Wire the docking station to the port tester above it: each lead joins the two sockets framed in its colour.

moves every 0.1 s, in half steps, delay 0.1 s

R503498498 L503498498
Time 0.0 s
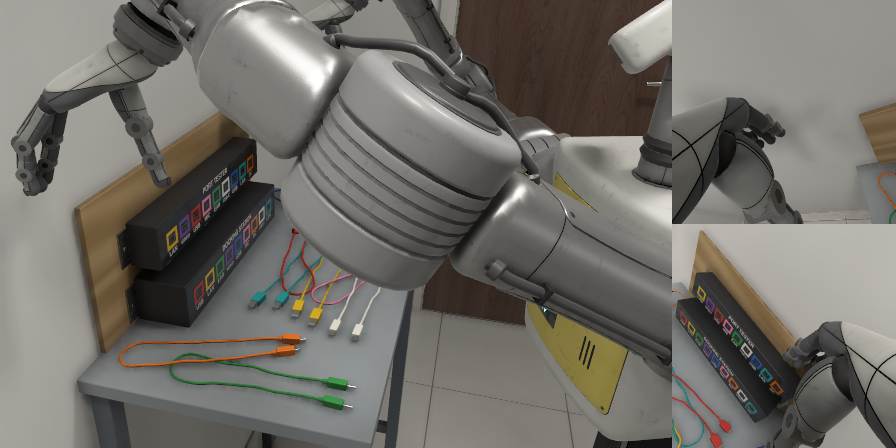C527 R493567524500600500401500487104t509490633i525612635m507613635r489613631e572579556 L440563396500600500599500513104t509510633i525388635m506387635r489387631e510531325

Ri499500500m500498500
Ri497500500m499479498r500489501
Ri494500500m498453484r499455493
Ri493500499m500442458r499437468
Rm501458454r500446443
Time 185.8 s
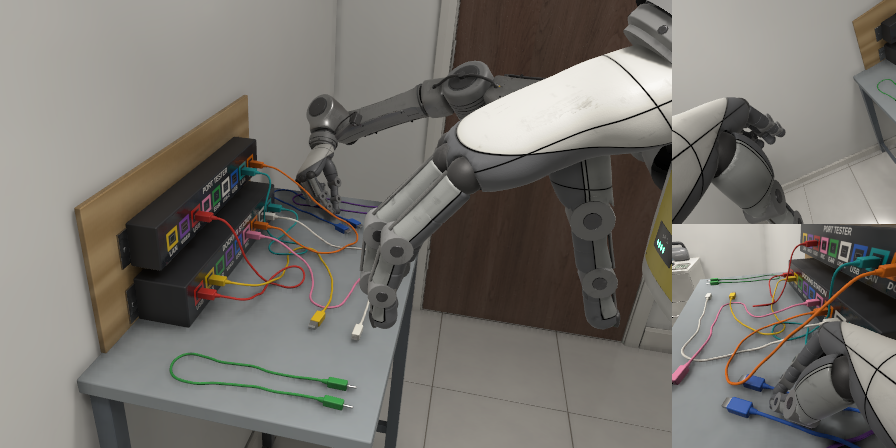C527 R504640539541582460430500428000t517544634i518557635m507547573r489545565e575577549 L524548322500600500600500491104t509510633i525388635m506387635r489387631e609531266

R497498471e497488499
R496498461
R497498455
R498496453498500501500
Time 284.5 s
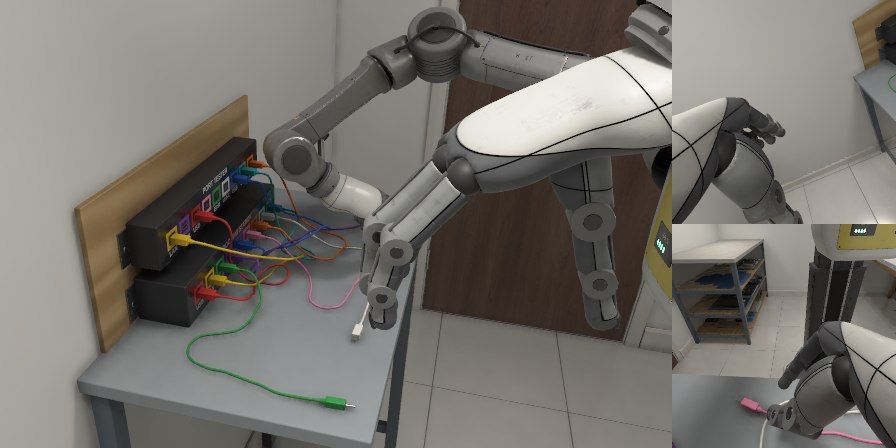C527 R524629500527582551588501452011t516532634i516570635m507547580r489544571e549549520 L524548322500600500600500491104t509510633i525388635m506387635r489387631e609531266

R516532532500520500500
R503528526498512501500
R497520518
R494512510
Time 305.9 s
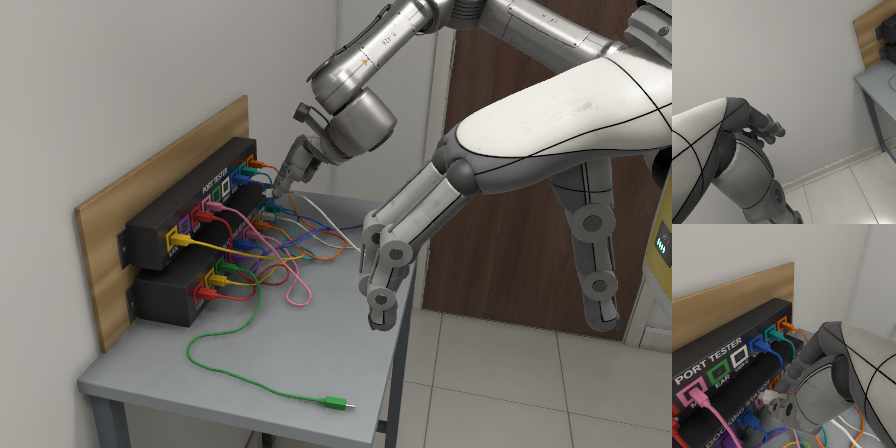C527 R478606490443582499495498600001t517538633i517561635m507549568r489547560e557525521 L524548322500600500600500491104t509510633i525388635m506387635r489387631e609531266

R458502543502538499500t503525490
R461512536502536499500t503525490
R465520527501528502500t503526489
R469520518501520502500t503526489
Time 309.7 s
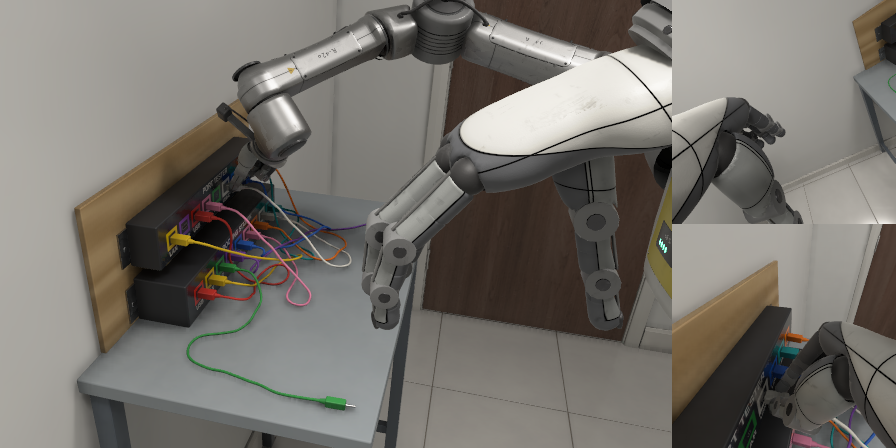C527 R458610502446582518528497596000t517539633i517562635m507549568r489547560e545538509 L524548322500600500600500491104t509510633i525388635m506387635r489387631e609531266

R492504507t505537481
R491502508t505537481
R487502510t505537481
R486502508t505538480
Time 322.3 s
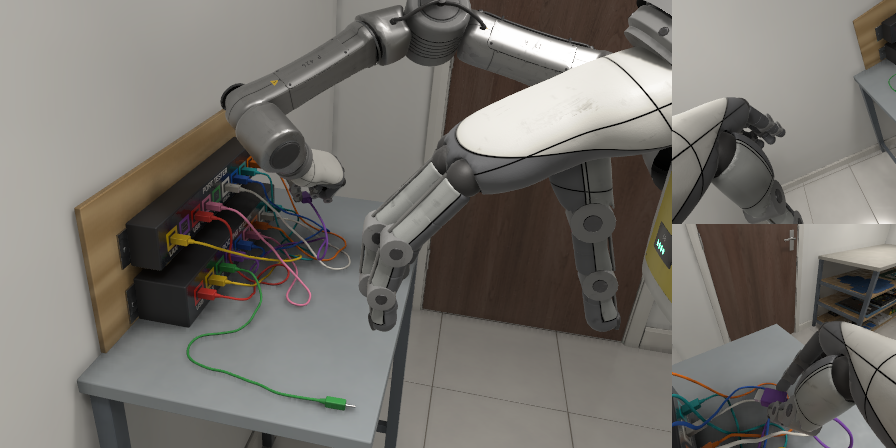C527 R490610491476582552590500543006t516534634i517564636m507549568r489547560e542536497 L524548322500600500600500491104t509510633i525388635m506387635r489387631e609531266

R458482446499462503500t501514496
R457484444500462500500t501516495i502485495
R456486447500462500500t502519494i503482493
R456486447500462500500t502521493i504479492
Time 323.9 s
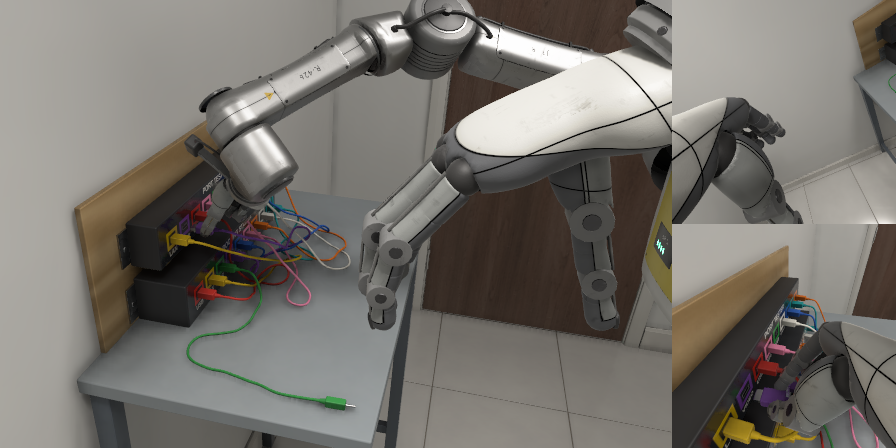C527 R454611460445582514526500597005t516536634i519564636m507549567r489547560e538536475 L524548322500600500600500491104t509510633i525388635m506387635r489387631e609531266

R498498504t502513496i499486495
hold
hold
hold
hold
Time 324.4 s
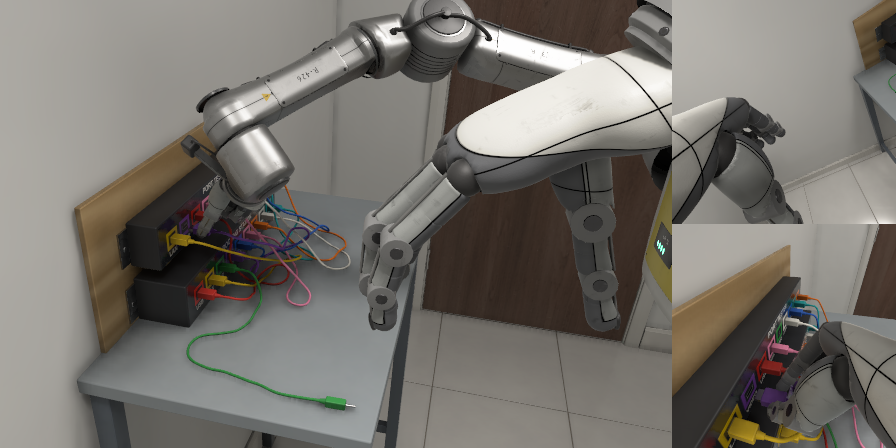C527 R453611460445582514526500597006t516535634i517564636m507549567r489547560e538537474 L524548322500600500600500491104t509510633i525388635m506387635r489387631e609531266

hold
R505496504
hold
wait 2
R495500503503502498500
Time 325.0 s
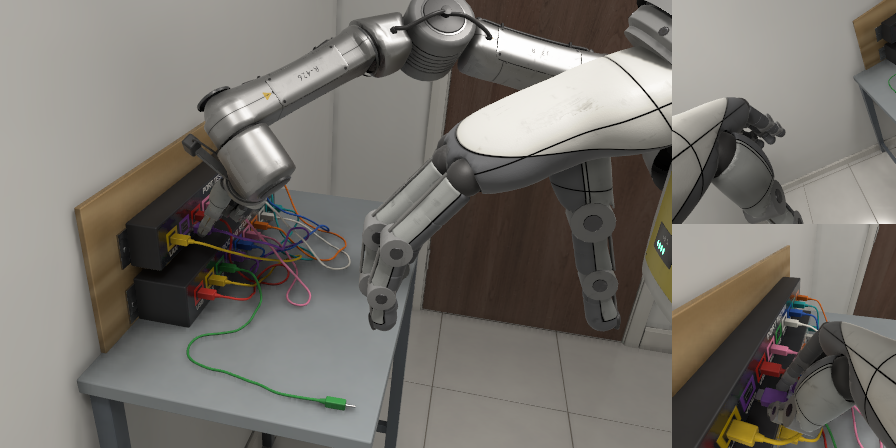C527 R453610461445582514526500597006t516535634i517564636m507549567r489547560e538537475 L524548322500600500600500491104t509510633i525388635m506387635r489387631e609531266

R489500504504504495500
R489500504
R491498505500500500500
R495498507495500503500
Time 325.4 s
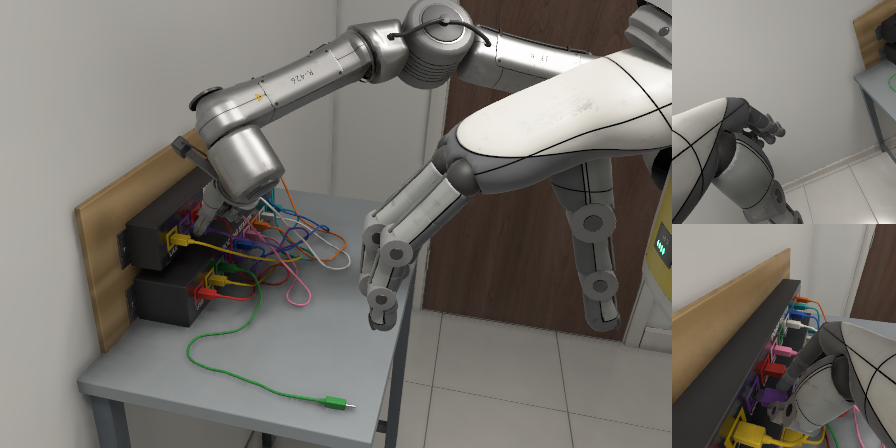C527 R451611461447583517527498596006t516535634i517564636m507549567r489547560e537540472 L524548322500600500600500491104t509510633i525388635m506387635r489387631e609531266

R497498506493500504500
R496498505501500502500t503515496i503485495
R496500500512500498500t503518494i503482493
R497500499512500498500t503521493i504479492
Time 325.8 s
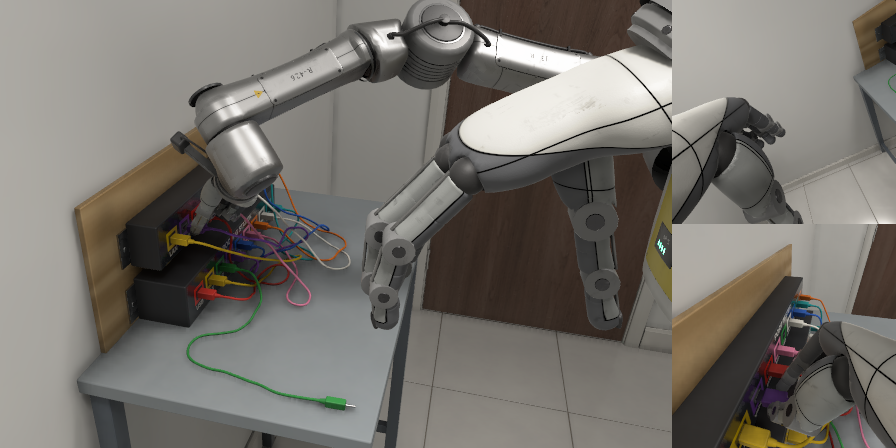C527 R450610462446583515527500596006t516535634i517564636m507549567r489547560e537540472 L524548322500600500600500491104t509510633i525388635m506387635r489387631e609531266

R498500501506500499500t503524492i504477491
Rt504526490i505474489
Rt504528489i504471487
Rt504528489
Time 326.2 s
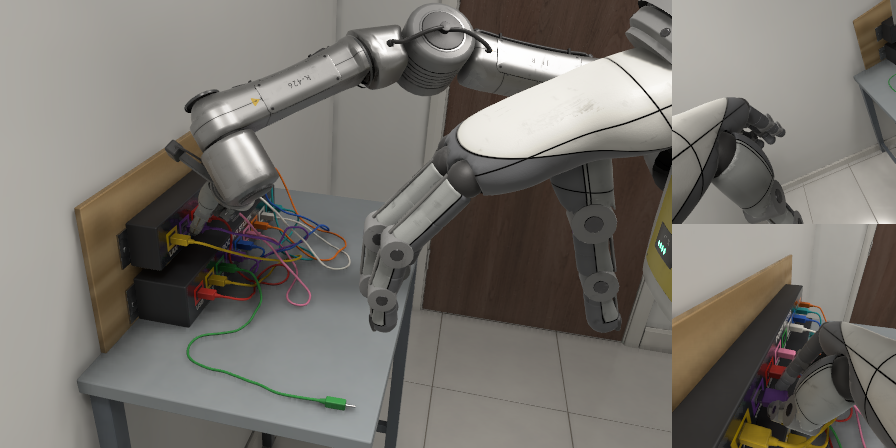C527 R450610461447583520527494596005t516535634i517564636m507549567r489547560e537541469 L524548322500600500600500491104t509510633i525388635m506387635r489387631e609531266

R499500503t504528489
Rt504528489
Rt504528489
Rt504528489
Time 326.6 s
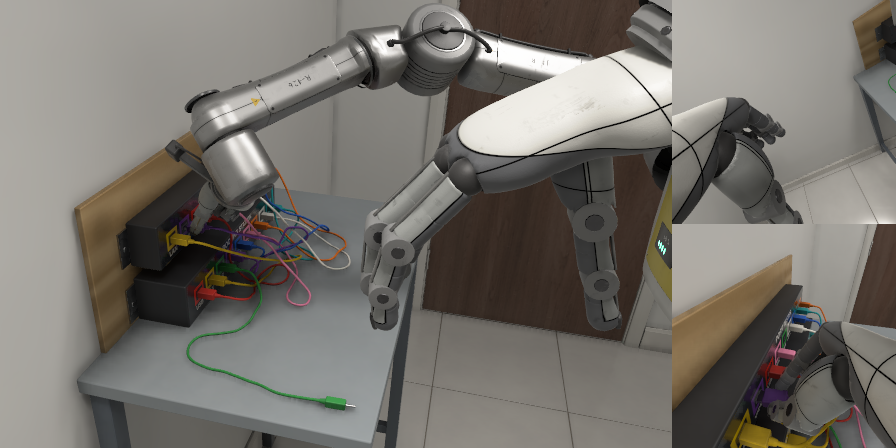C527 R450610461447583520527494596005t516536634i518564636m507549567r489547560e537542469 L524548322500600500600500491104t509510633i525388635m506387635r489387631e609531266

Rt505531487i505468484
Rt506539481i507460477
Rt507540480
R498500504492500502500t507541480i509460477
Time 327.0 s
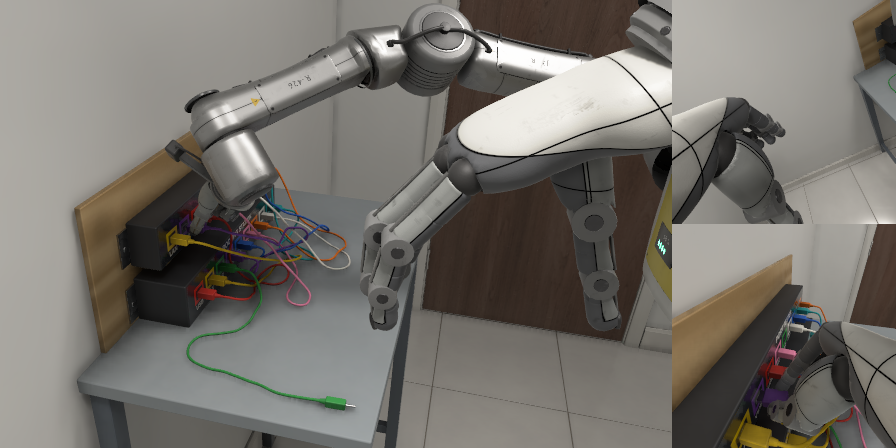C527 R450611461447583520527494596005t516536634i517564636m507549567r489547560e537542469 L524548322500600500600500491104t509510633i525388635m506387635r489387631e609531266

R497500506484500504500t506540480
R495500507494498501500t506540480i509459476
R493500504512498498500t506540480
R491502501511500499500t506540480
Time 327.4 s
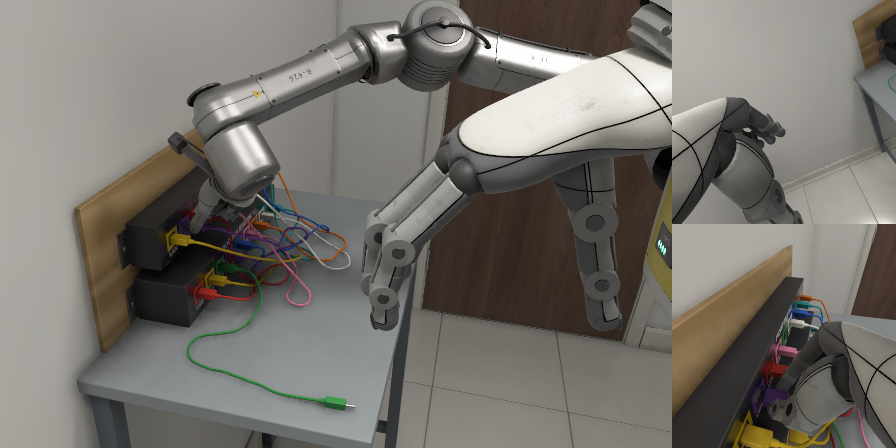C527 R450610462446583515527500596004t516536634i517564636m507549567r489547560e537541472 L524548322500600500600500491104t509510633i525388635m506387635r489387631e609531266

R492504502498500501500t506540480
R491502505492500502500t506539480
R490502506t506539480
R491504505t506539480
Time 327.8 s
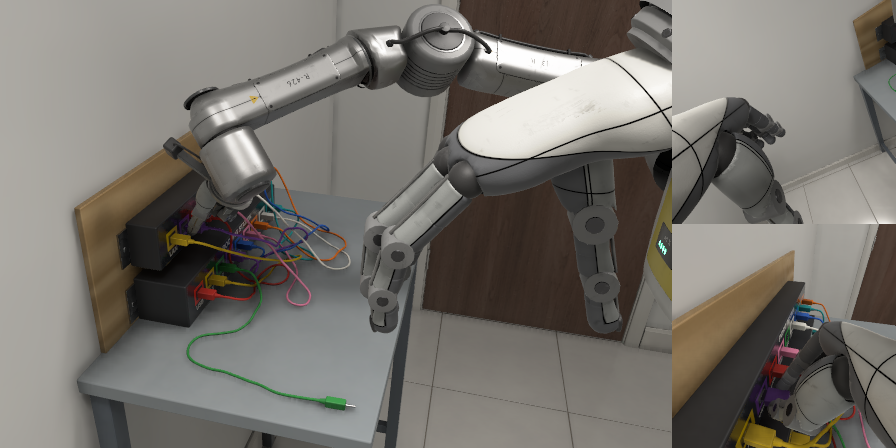C527 R449611462447583517527497596004t516537634i517565636m507549567r489547560e537542470 L524548322500600500600500491104t509510633i525388635m506387635r489387631e608531266

Rt506539480
R497500506t506539481
R495498507t506539481
R492498507t506539481
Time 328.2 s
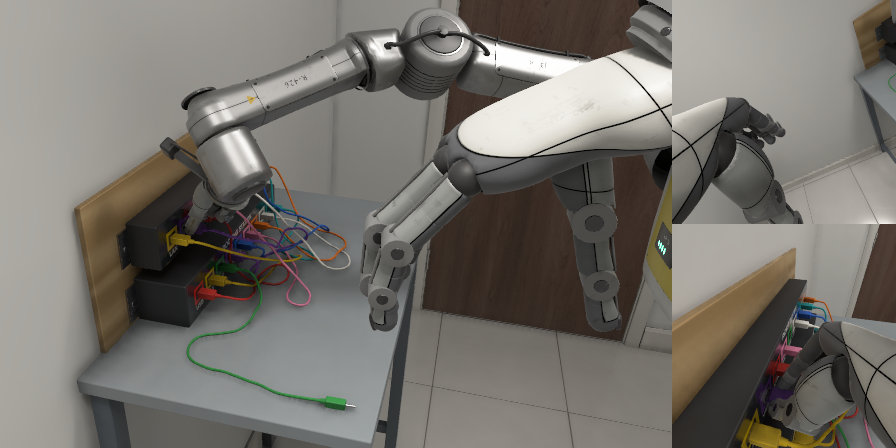C527 R448611462447583517527498596004t516537634i517565636m507549567r489547560e536543470 L524548322500600500600500491104t509510633i525388635m506387635r489387631e609531266

R490500506t506539480
Rt506539480
Rt506539481
Rt506539480
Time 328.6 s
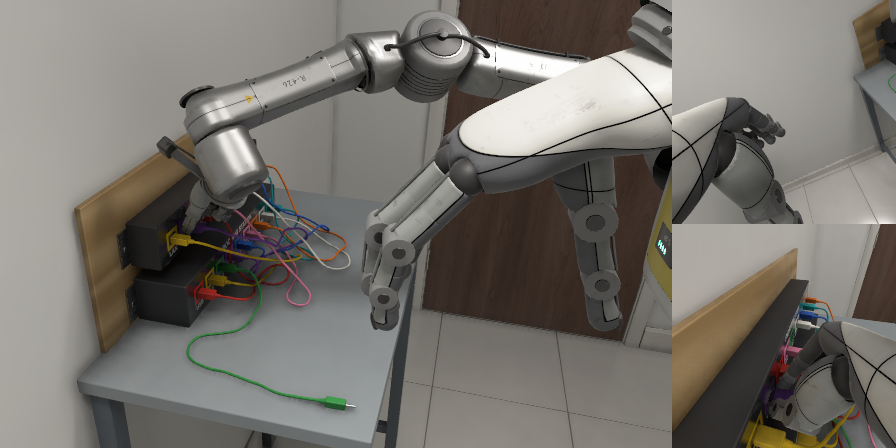C527 R446611462447583517527498596004t516537634i517565636m507549567r489547560e536544469 L524548322500600500600500491104t509510633i525388635m506387635r489387631e608531266

Rt505539481
Rt505539481
Rt505539481
R500500504t505539481
R505500501t505539481
R507498500500500500500t505539481
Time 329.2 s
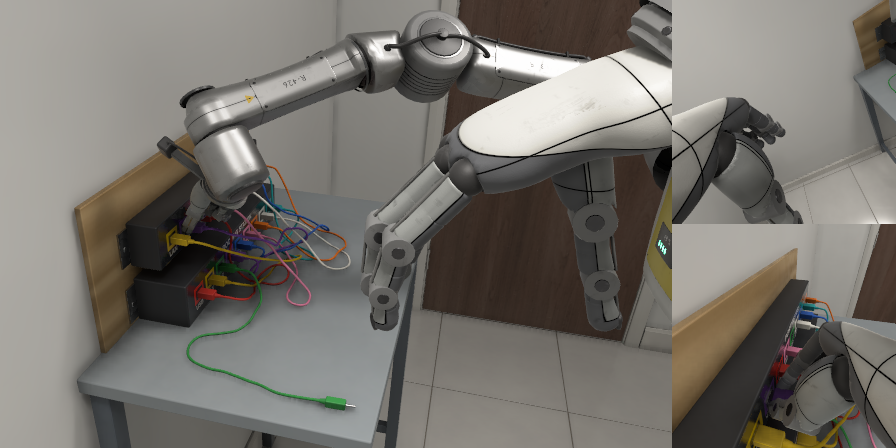C527 R447611462447583517527498596004t516537634i517565636m507549567r489547560e536544469 L524548322500600500600500491104t509510633i525388635m506387635r489387631e608531266

R507498500t505539481
R505498501t505539481
Rt505539481
Rt505539481
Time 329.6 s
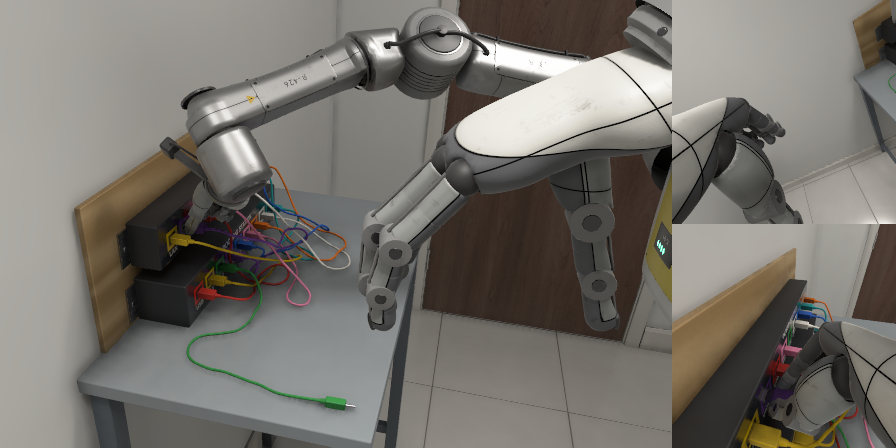C527 R448611462447583517527497596004t516537634i517565636m507549567r489547560e537543470 L524548322500600500600500491104t509510633i525388635m506387635r489387631e609531266

Rt505539481
Rt505539481
Rt505539481
Rt505539481
Rt505538481
Rt505538481
Rt505538481
Rt505539481
Rt505538481
Rt505538481
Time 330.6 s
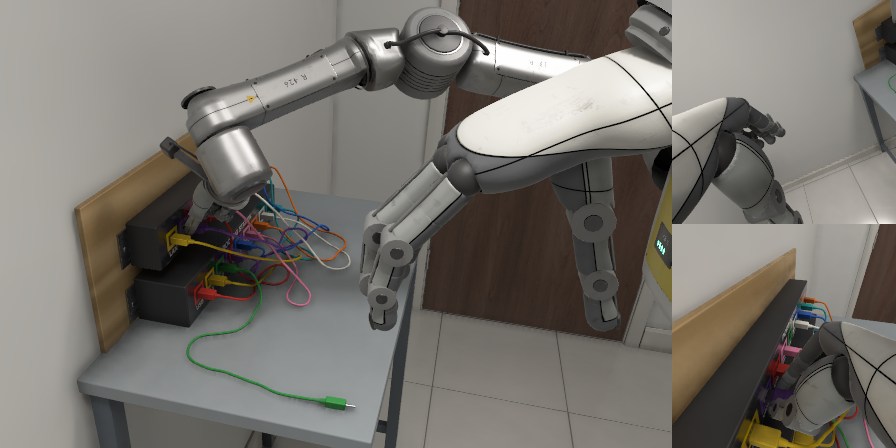C527 R448611462447583517527497596004t516537634i517565636m507549567r489547560e537543470 L524548322500600500600500491104t509510633i525388635m506387635r489387631e609531266

Rt505538481
Rt505538481
Rt505538481
R499500503t505538481
R499500503498500501500t505538481
R499500503493500504500t505538481
R498502504497500502500t505538481
R498502504508500498500t505538481
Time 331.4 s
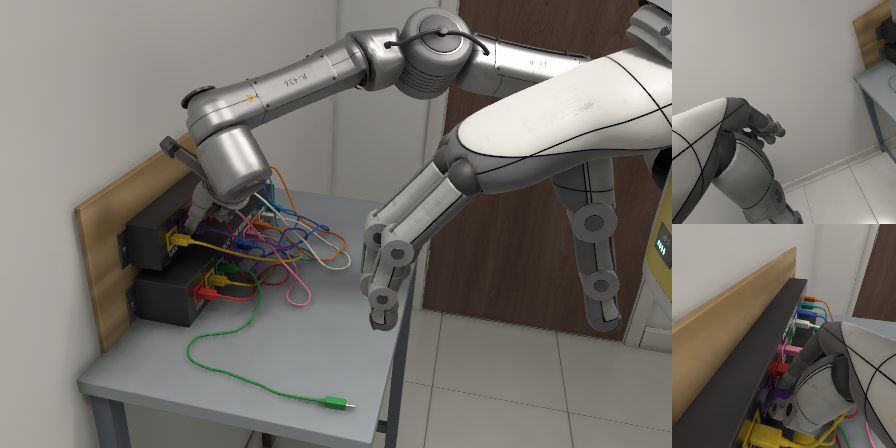C527 R447611462446583516527499596004t516537634i517565636m507549567r489547560e537543471 L524548322500600500600500491104t509510633i525388635m506387635r489387631e609531266

R497502502t504538481
R497500502498500501500t504538481i509458475
R496500505492500502500t504538481
R497500506497500502500t504538481
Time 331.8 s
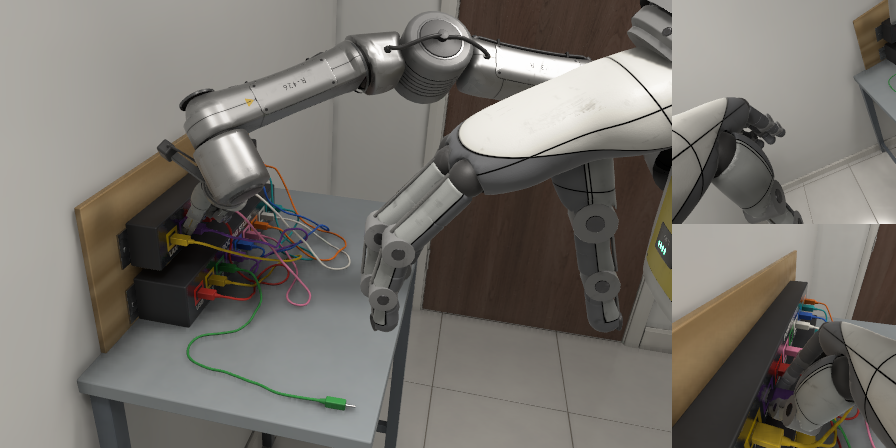C527 R447611462447583518527497596004t516537634i517565636m507549567r489547560e536544469 L524548321500600500600500491104t509510633i525388635m506387635r489387631e609531266

R496502505503500501500t504538481
Rt504538481
Rt504538481
Rt504538481
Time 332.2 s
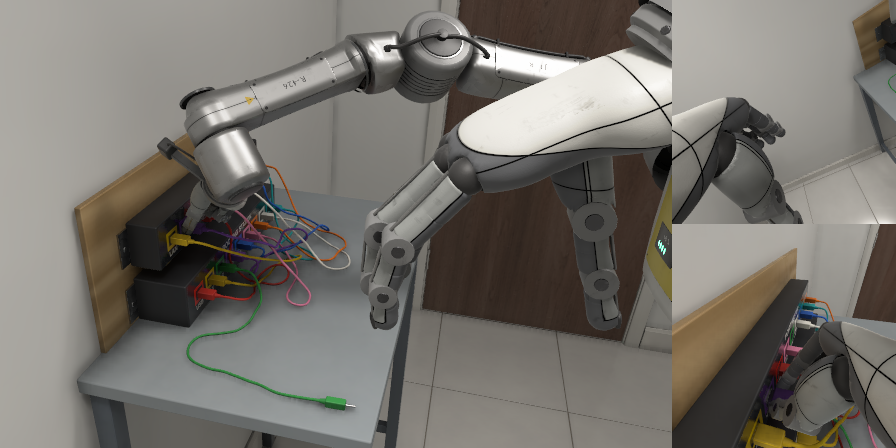C527 R447611462447583517527497596004t516537634i517565635m507549567r489547560e536544469 L524548322500600500600500491104t509510633i525388635m506387635r489387631e609531266

Rt504538481
Rt504538481
Rt504538481
Rt504538481
Rt504538481
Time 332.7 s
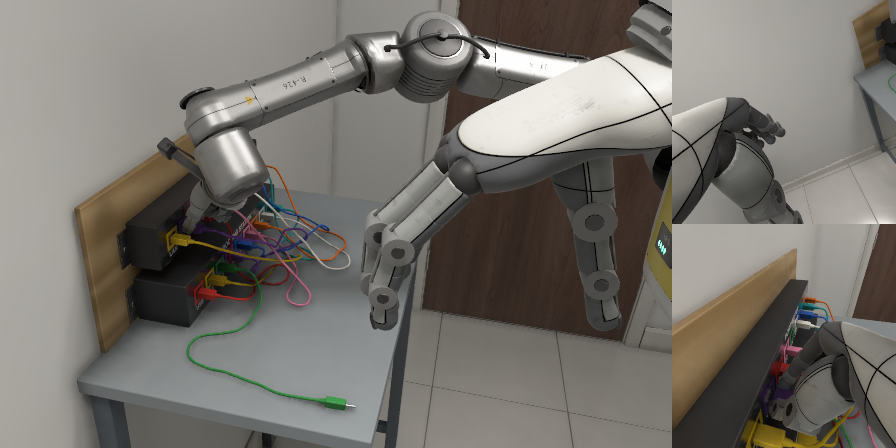C527 R447611462447583517527497596004t516537634i517565635m507549567r489547560e536544469 L524548322500600500600500491104t509510633i525388635m506387635r489387631e608531266

Rt504538481
Rt504538481
Rt504538481
Rt504538481
Rt504538481
Rt504538481
Rt504538481
Rt504538481
Rt504538481
Rt504538481
Rt504538481
Rt504538482
Rt504538482
Rt504538482
